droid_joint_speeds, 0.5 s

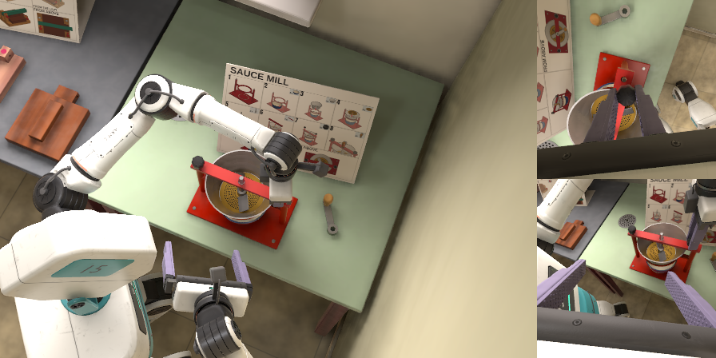R joints 87 22 -25 116 -72 101 41, 305 -5 395, 7 74 -67, 89 -35 -30, 128. L joints 114 23 -97 74 -69 98 32, 517 119 219, 0 -1 -100, -33 -94 1, 27. Torso joints 304. Base. Camera 300 -334 1651, 14 33 -94, 95 -32 2

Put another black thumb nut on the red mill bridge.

[0.00, 0.00, 0.00, 0.00, 0.00, 0.00, 0.00, 0.00, -0.05, -0.08, -0.02, -0.13, -0.05, -0.03, -0.06, 1.00, 0.000, 0.000, 0.000, 0.000]
